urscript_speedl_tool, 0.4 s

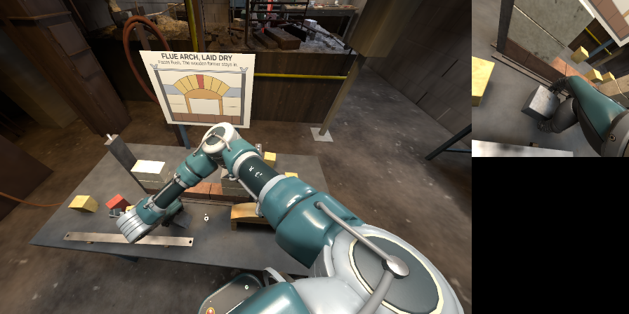R -259 635 250, 0 100 0, 24 0 97, 68, tips 15 6 125, 24 90 126, 6 87 126, -10 41 66, -22 39 60. Base. Camera 683, 0 75 66, 100 0 0

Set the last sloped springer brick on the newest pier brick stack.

speedl(in_tool([0.000, 0.000, 0.017, 0.00, 0.00, 0.00]), a=5)
rq_move(104)
set_thumb([0.000, 0.012, 0.000])
set_index([0.000, -0.013, 0.000])
set_middle([0.000, -0.016, 0.000])
set_ring([0.000, 0.000, 0.000])
set_little([0.000, 0.000, 0.000])
set_base([0.000, 0.000, 0.000])
